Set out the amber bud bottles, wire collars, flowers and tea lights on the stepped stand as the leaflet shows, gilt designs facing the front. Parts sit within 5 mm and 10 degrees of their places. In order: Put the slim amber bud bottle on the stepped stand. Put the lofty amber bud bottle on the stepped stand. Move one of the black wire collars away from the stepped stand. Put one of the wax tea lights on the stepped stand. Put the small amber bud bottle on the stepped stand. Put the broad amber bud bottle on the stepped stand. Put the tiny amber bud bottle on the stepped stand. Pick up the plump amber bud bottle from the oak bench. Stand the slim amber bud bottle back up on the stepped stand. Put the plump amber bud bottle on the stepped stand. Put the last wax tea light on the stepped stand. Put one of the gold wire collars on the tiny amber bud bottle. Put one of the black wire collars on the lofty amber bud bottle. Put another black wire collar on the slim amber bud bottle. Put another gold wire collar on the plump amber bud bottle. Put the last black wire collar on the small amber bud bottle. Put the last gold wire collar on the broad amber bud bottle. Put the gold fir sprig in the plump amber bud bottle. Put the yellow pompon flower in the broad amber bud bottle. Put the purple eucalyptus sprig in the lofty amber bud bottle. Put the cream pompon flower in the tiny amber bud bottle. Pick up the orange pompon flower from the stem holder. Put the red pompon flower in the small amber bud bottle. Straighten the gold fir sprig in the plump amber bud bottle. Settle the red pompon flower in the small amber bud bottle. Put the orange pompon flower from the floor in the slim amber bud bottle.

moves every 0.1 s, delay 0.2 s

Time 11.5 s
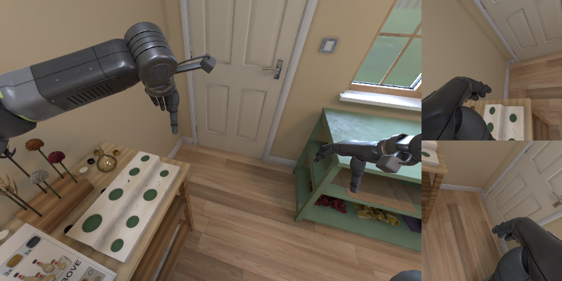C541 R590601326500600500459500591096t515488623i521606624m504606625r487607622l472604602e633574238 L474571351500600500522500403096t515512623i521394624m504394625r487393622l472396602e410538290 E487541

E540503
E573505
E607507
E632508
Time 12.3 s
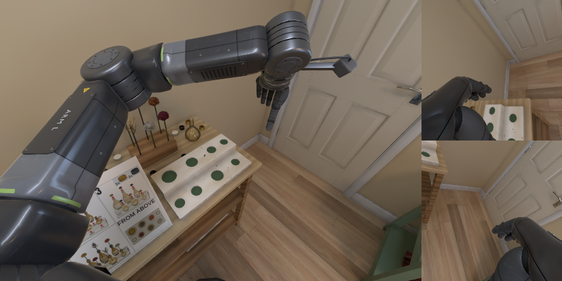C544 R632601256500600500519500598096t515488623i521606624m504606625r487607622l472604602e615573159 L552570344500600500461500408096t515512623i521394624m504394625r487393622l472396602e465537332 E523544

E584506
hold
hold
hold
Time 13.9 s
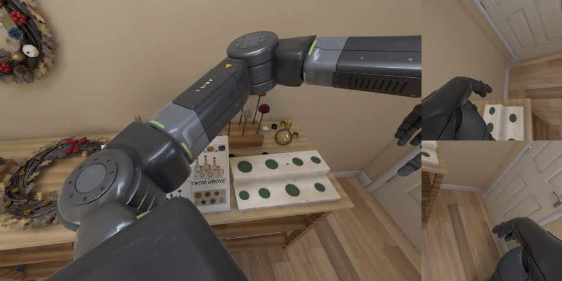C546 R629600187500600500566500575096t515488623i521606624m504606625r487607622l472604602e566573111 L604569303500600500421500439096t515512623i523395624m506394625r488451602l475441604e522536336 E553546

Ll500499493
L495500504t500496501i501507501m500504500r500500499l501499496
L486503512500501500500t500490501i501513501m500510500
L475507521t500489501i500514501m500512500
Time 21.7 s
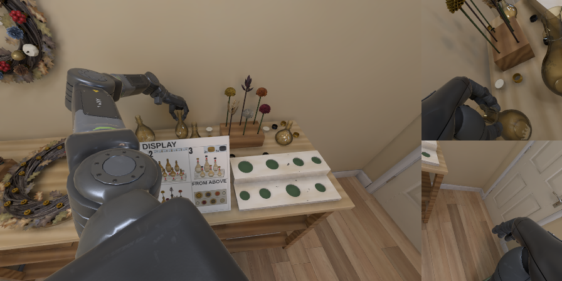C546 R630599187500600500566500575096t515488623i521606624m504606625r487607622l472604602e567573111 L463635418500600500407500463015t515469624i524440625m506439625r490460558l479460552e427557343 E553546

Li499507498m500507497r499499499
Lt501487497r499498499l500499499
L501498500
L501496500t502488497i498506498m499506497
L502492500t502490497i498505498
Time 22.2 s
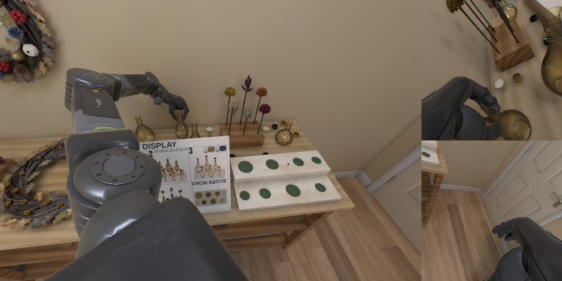C546 R630599187500600500566500575096t515488623i521606624m504606625r487607622l472604602e567573111 L463635418500600500407500463015t515469624i524440625m507439625r490458556l478458551e427557343 E553546

L502487500t501491498m499505498
L502480500t501492498i499504499
L501472499500499500500t501490497i499506498
L504464498500498500500t501489497
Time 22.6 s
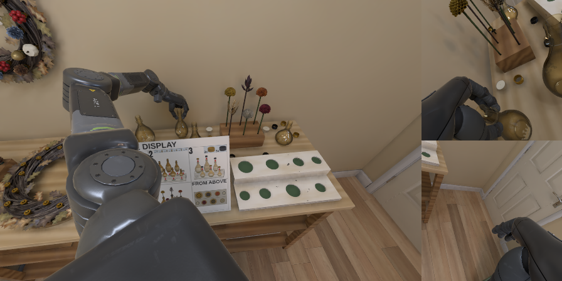C546 R630599187500600500566500575096t515488623i521606624m504606625r487607622l472604602e567573111 L463632418500600500407500463015t515470624i524440625m506439625r490457556l478458551e426556342 E553546

L507459496
L512457494500498500500m500506498
L517457491499497500500t501489497
L524461487499496500500
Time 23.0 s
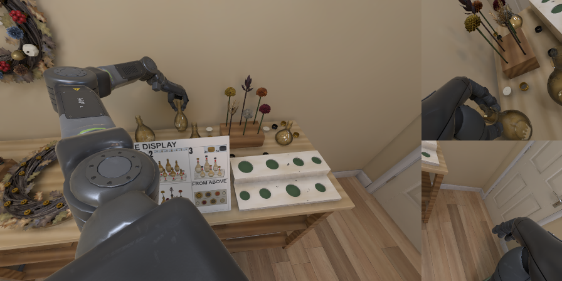C546 R630599187500600500566500575096t515488623i521606624m504606625r487607622l472604602e567573111 L464618417500600500408500462015t515469624i524440625m506439625r490457556l478458551e422553339 E553546

L530468483500495500500
L536476479500495500500
L542483476500495500500
L546490474500495500500t500490497
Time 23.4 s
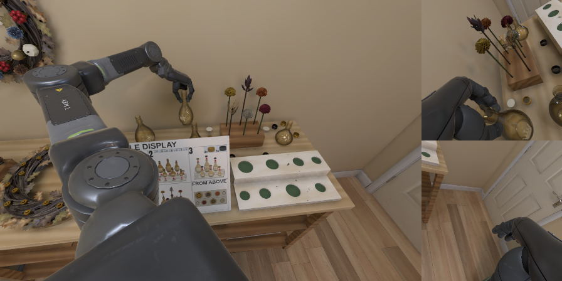C546 R630599187500600500566500575096t515488623i521606624m504606625r487607622l472604602e567573111 L474604411500600500410500456015t515469624i524440625m506439626r490457556l478458551e417551335 E553546

L548497473500494500500
L550501472499494500500
L551503472499494499500
L551505473500495499500
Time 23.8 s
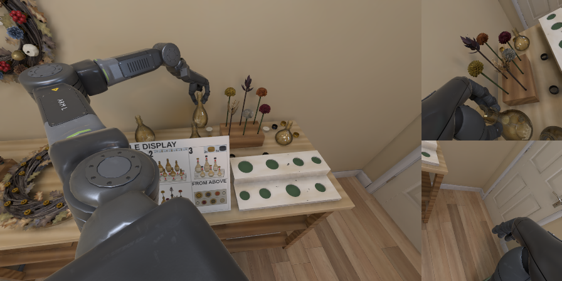C546 R630599187500600500566500575096t515488623i521606624m504606625r487607622l472604602e567573111 L492601401500600500414500449015t515469624i524440625m506439626r490457556l478458551e416550335 E553546

L551506475500495500500t501489497m500506497
L551507476500494500500
L552507477500494500500
L553506479500494500500t502488497m500507497
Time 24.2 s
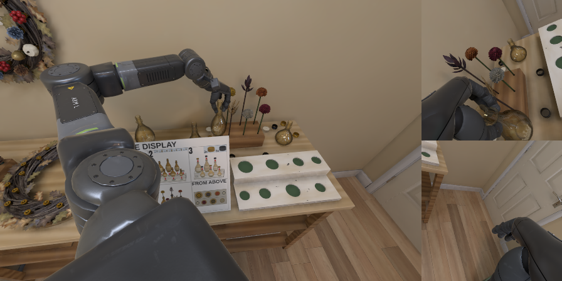C546 R630599187500600500566500575096t515488623i521606624m504606625r487607622l472604602e567573111 L513603390500600500418500443015t515469624i524440625m506439626r490457556l478458551e422552340 E553546

L553506480500494500500t502487496i499507498e539511521
L553507481500494500500e544507520
L555506483500494500500e547508518
L555506484500494500500
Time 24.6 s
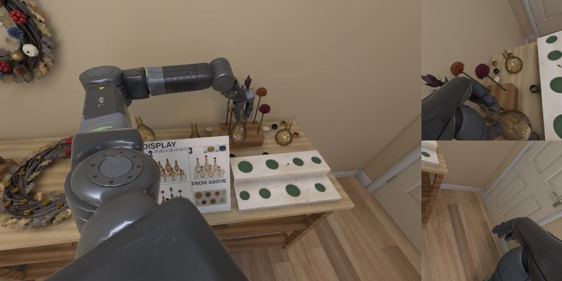C546 R630599187500600500566500575096t515488623i521606624m504606625r487607622l472604602e567573111 L533606381500600500423500436015t515469624i524440625m506439625r490457556l478458551e436557348 E553546

L554507485500494500500
L554507486500493500500t501489497
L554506487500493499500
L554506488500494499500
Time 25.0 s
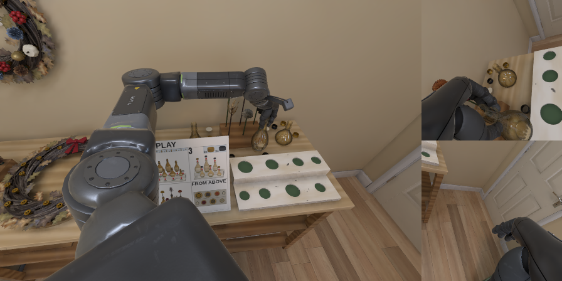C546 R629600187500600500566500575096t515488623i521606624m504606625r487607622l472604602e567573111 L556610375500600500429500430015t515469624i524440626m506439625r490457556l478458551e456561354 E553546

L553507489501494500500e557504497
L550508489501494500500
L547507490501495500500
L540508492500495500500
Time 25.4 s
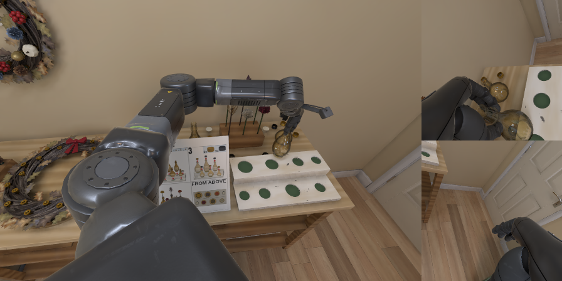C546 R629600187500600500566500575096t515488623i521606624m504606625r487607622l472604602e566573111 L578613370500600500435500424015t515469624i524440626m506439625r490457556l478458551e479565355 E553546

L534507493500496499500
L525507495500497499500
L518505496500498499500
L511504498
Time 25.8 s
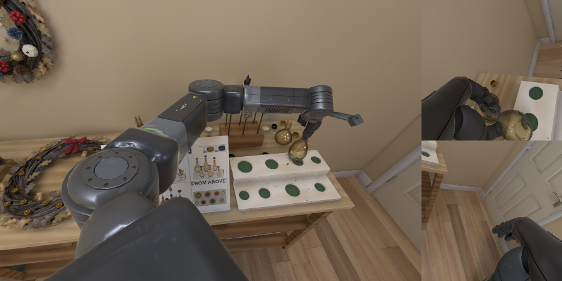C546 R629600187500600500566500575096t515488623i521606624m504606625r487607622l472604602e566573111 L593616367500600499440500420015t515469624i524440626m506439625r490457556l478458551e497567351 E553546

L505502499501499500500
L502500500
hold
hold
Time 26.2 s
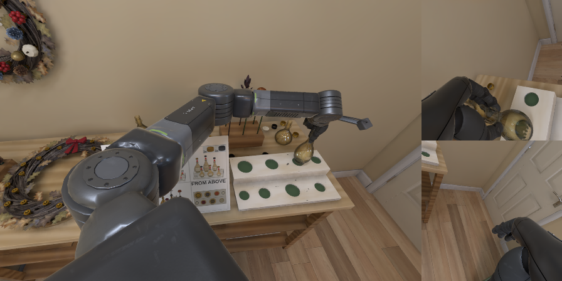C546 R629600187500600500566500575096t515488623i521606624m504606625r487607622l472604602e566573111 L598618366500600500442500419015t515469624i524440626m506439625r490457556l478458551e504568348 E553546

hold
hold
L498499501
L496499501
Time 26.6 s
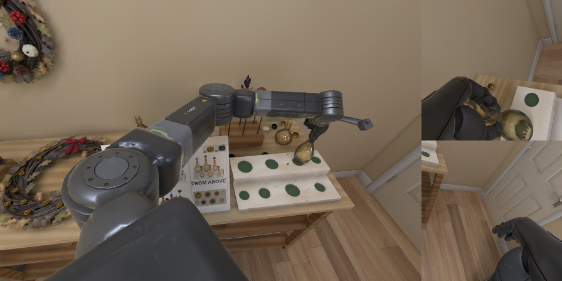C546 R629600187500600500566500575096t515488623i521606624m504606625r487607622l472604602e566573111 L598618366500600500442500419015t515469624i524440626m506439625r490457556l478458551e504568348 E553546

hold
hold
hold
hold
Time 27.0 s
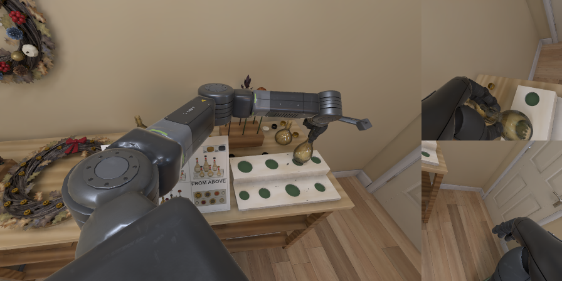C546 R629600187500600500566500575096t515488623i521606624m504606625r487607622l472604602e566573111 L598618366500600500442500419015t515469624i524440626m506439625r490457556l478458551e504568348 E553546

L499499501
L499500502
L499501502
L499502502
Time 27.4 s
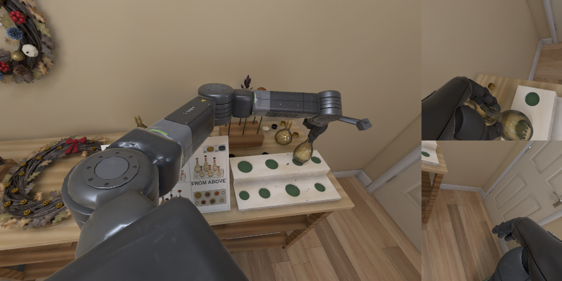C546 R629600187500600500566500575096t515488623i521606624m504606625r487607622l472604602e566573111 L598618366500600500442500419015t515469624i524440626m506439625r490457556l478458551e504568348 E553546

L499502502
L499503501
L499504500
L499503500
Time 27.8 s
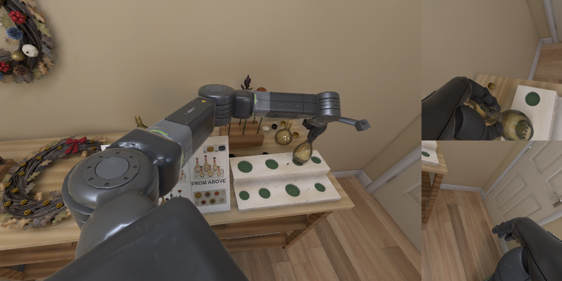C546 R629600187500600500566500575096t515488623i521606624m504606625r487607622l472604602e566573111 L598620367500600500442500419015t515469624i524440626m506439625r490457556l478458551e504569348 E553546

Lt501490497m500506497
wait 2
Lt501488497
L499500500t501490497i499505498m500505498
Lt500497499i500502499m500502499
Lt500501500i500499500m500499500
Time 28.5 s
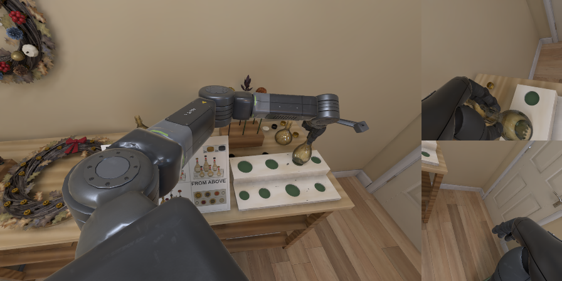C546 R629600187500600500566500575096t515488623i521606624m504606625r487607622l472604602e566573111 L598621367500600500442500419015t515470624i524441625m506439625r490457556l478458551e504569348 E553546

L498500501t500501500i500498500
Lt500502500i500498500m500498500
Lt500502500i500497500m500497500
Lt500506500i500493500m500493500r500501501l500501501
Lt500512500i500487500m500488500r500501502
Lt500512500i500487500m500489500r500502506l501502505
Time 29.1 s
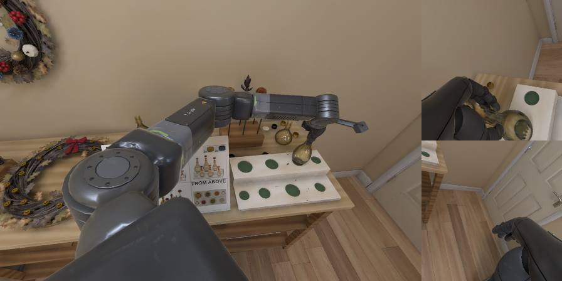C546 R629600187500600500566500575096t515488623i521606624m504606625r487607622l472604602e566573111 L598621367500600500442500419021t515473624i524437625m506436625r490457556l478458551e504569348 E553546

Lt500507500r500501504l501501503
Lt500501500r501502504l501501506
Lr500502503
Lr500501503l501501504
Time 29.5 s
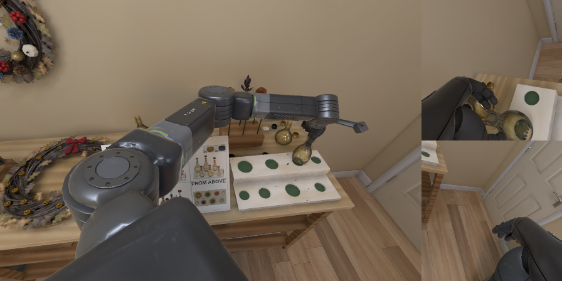C546 R629600187500600500566500575096t515488623i521606624m504606625r487607622l472604602e566573111 L598621367500600500442500419045t515484624i524424625m506424625r490459561l478460555e504569348 E553546

Ll500500502
Lr500500502l500500501
Lr500500502
hold
Lr500499501
L499493500t500502500i499498500m500498500
L499483500
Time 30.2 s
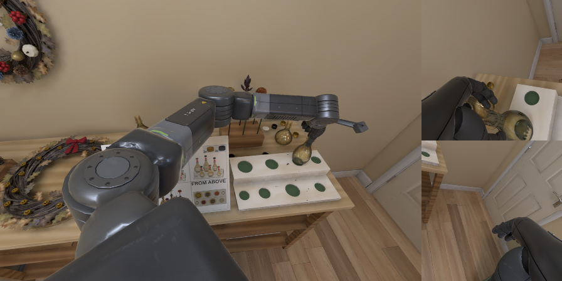C546 R629600187500600500566500575096t515488623i521606624m504606625r487607622l472604602e566573111 L598621367500600500442500419044t515483624i524423625m506424625r490461565l478461559e504569348 E553546

L499472501m500498500
L499468501e499482503
L492469502499498500500
L479475504499495500500
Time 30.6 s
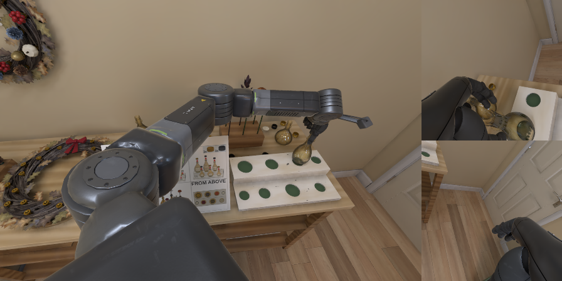C546 R629600187500600500566500575096t515488623i521606624m504606625r487607622l472604602e566573111 L598616367500600500442500419048t515485624i523422625m507422625r490460566l478461559e504567348 E553546

L463484507500491500500
L450491509500488500500
L443496510500486500500
L441498510499486500500
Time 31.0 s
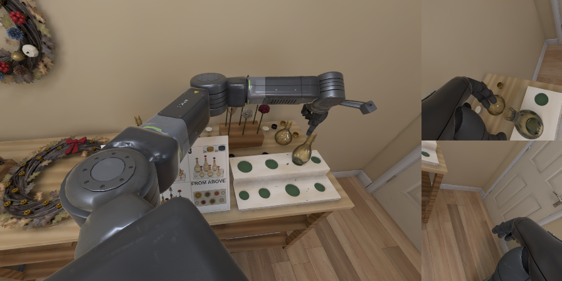C546 R629600187500600500566500575096t515488623i521606624m504606625r487607622l472604602e566573111 L590606368500600500447500415048t515485624i523422625m507422625r490460566l478461559e497562351 E553546

L442498509499486500500
L442498509499486501500e455494505
L443499510500486501500
L443499510500485501500
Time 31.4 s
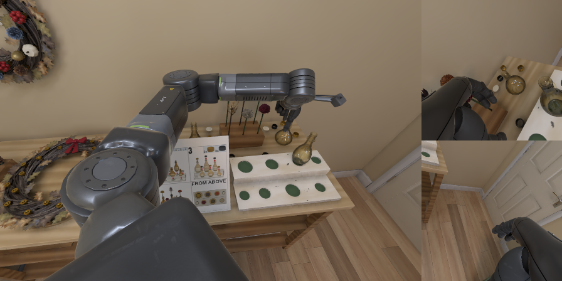C546 R629600187500600500566500575096t515488623i521606624m504606625r487607622l472604602e566573111 L568604372501600500465500406048t515485624i523422625m507422625r490460566l478461559e479562355 E553546

L442499510499485501500
L442498510499486500500
L442498510500486500500
L442498510500486501500
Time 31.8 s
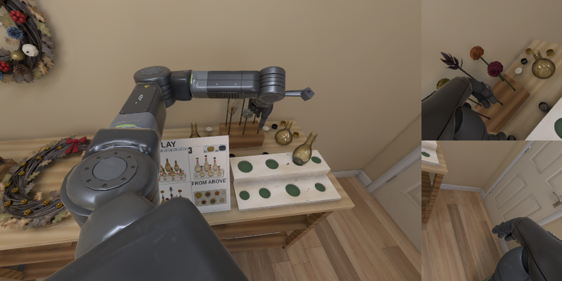C546 R629599187500600500566500575096t515488623i521606624m504606625r487607622l472604602e567573111 L545604375501600500485500401048t515485624i523422625m507422625r490460566l478461559e461560356 E553546

L442498510499485501500
L443498510499485500500
L444499509500486500500
L444498509500486501500
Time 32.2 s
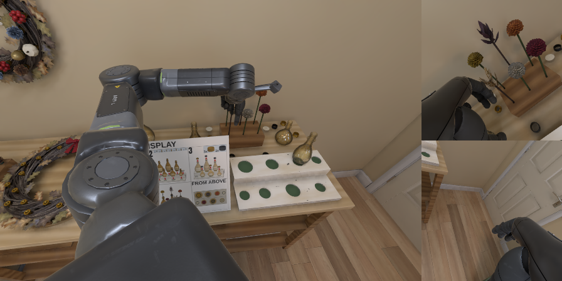C546 R629599187500600500566500575096t515488623i521606624m504606625r487607622l472604602e567573111 L521603379501600500505500400048t515485624i523422625m507422625r490460566l478461559e443558351 E553546

L444498510500486501500
L445498510499486500500
L455502508499489500500
L469507506500492501500
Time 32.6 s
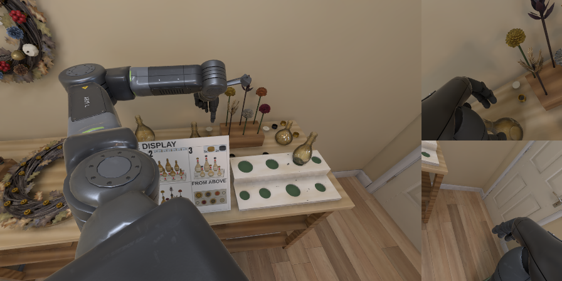C546 R630599187500600500566500575096t515488623i521606624m504606625r487607622l472604602e567573111 L498602383501600500525500403048t515485624i523422625m507422625r490460566l478461559e426554343 E553546

L485509503500496501500
hold
L500502501
hold
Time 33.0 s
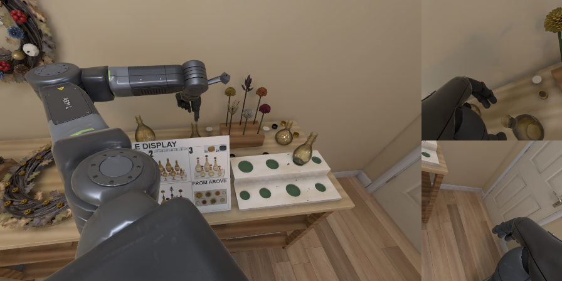C546 R630599187500600500566500575096t515488623i521606624m504606625r487607622l472604602e567573111 L484604385501600500536500407048t515485624i523422625m507422625r490460566l478461559e418551337 E553546

hold
hold
hold
L502500501
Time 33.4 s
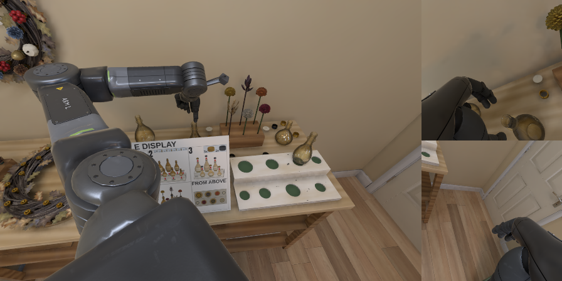C546 R630599187500600500566500575096t515488623i521606624m504606625r487607622l472604602e567573111 L483605385501600500537500407048t515485624i523422625m507422625r490460566l478461559e418550336 E553546

L504500501
hold
hold
hold
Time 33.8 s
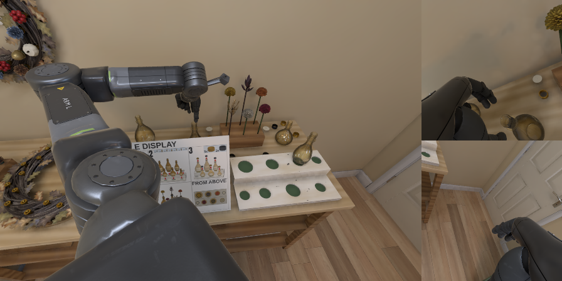C546 R630599187500600500566500575096t515488623i521606624m504606625r487607622l472604602e567573111 L484605385501600500536499407048t515485624i523422625m507422625r490460566l478461559e418551337 E553546

L500509500
L500519501
L500525501500500501500
L501526501t500497500i500503500m500502500
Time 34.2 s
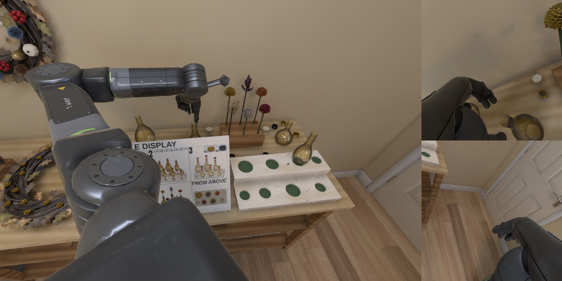C546 R630599187500600500566500575096t515488623i521606624m504606625r487607622l472604602e567573111 L484607385501600500537500407048t515485624i523422625m507422625r490460566l478461559e418551337 E553546

L501526500t501492499m500504499
L501526500t500498500i500502500m500502500
L501523500t501492499i500504499m500504499r500500499
L501520501t500502501i501500500m500500501r500500501
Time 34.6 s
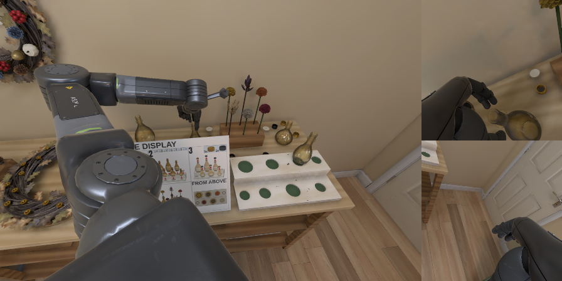C546 R630599187500600500566500575096t515488623i521606624m504606625r487607622l472604602e567573111 L484618385500600500537500407042t515481624i523424625m506424625r490460566l478461559e420551338 E553546

L501512501r500500501
Lr500500501
Lm500499500
Lt500497500i500503500m500504500
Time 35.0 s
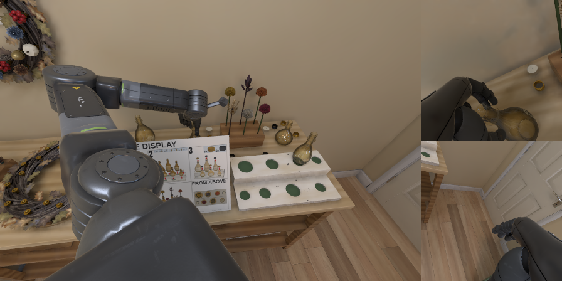C546 R630599187500600500566500575096t515488623i521606624m504606625r487607622l472604602e567573111 L484625385500600500537500407041t515481624i524424625m507425626r490460566l478461559e421553339 E553546

Lt500491500i500509500m500509500
Lt500487500i500512500m500513500
Lt500488500i500512500m500511500
Lt500491498i499504499m500505498r500500499
Lt502481493i498509497m499509495r500500497l501500498
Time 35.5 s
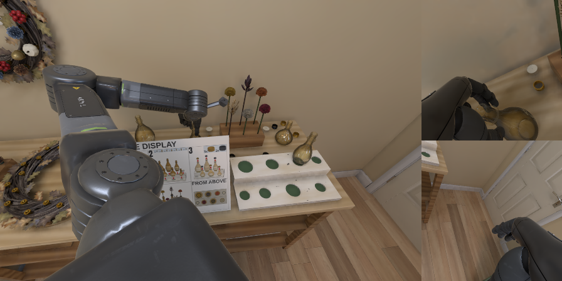C546 R630599187500600500566500575096t515488623i521606624m504606625r487607622l472604602e567573111 L484625385500600500537500407027t515474625i524432626m507432626r490460566l478461559e421553339 E553546

Lt503470486i497513494m499514492
Lt503475489i498513495m499514494r500500497l501500497
Lt502479492i498512496m500513495r500500497
Lr500500497l500500498
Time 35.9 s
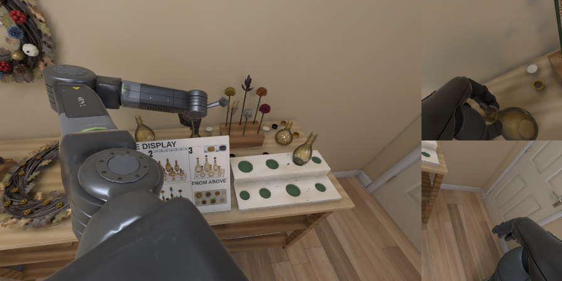C546 R630599187500600500566500575096t515488623i521606624m504606625r487607622l472604602e567573111 L484625385500600500537500407015t516466623i523437625m506437624r490460564l479461558e421553339 E553546

Lr500500497l500500498
Lr500500497l500500498
hold
Lt501479492i499511497m499512495r500499497l500499498
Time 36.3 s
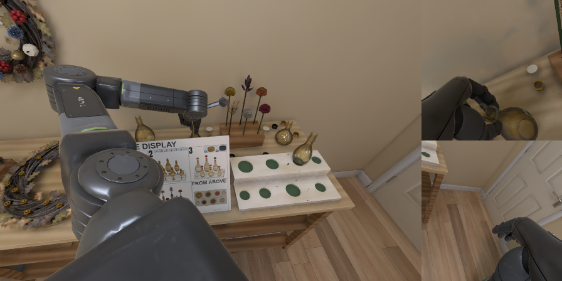C546 R630599187500600500566500575096t515488623i521606624m504606625r487607622l472604602e567573111 L484625385500600500537500407015t516467623i523437625m507437625r490460561l479460555e421553339 E553546

hold
hold
L502497500t501480492i498510496r500499499l500499498
L502496500
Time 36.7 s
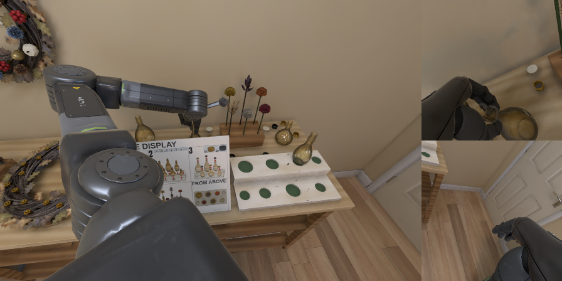C546 R630599187500600500566500575096t515488623i521606624m504606625r487607622l472604602e567573111 L484625385500600500537500407014t515467623i524438625m506437625r490460558l479460553e421553339 E553546

L504493500500502500500t502482493i498509497m500511496r499499499
L505490499501504500500r499499499
L508487498500506500500t503481493
L511484497500508500500t504478491i498511496m499513494r500498499
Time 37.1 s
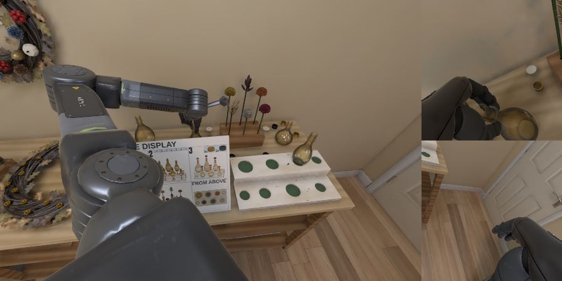C546 R630599187500600500566500575096t515488623i521606624m504606625r487607622l472604602e567573111 L485624385500600500535500406014t514467623i524438625m506437625r490459557l478459551e421552339 E553546

L515481497500512500500t504475490i498512496m499515493
L518481496500514500500t504473488i498513495
L521481495500516500500t504473489
L523482494500518500500t504474489
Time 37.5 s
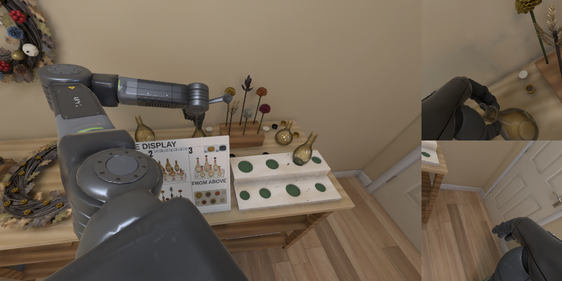C546 R630599187500600500566500575096t515488623i521606624m504606625r487607622l472604602e567573111 L489617384500600500522500402014t514467623i524438625m506437625r490457556l478459551e420552338 E553546

L524482494500520500500
L525483494500520500500
L525483494500520500500t504475490i498512496
L525484494500520500500
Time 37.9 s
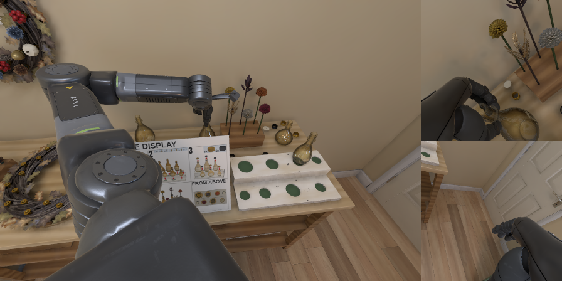C546 R630599187500600500566500575096t515488623i521606624m504606625r487607622l472604602e567573111 L498611381500600500496500400014t514466623i524438624m506437625r490457556l478459551e420552339 E553546

L526484494500520500500
L526485494500520500500t504477491i497511496m499513494
L525486494500520499500t504478491i497510496
L525488494500520499500
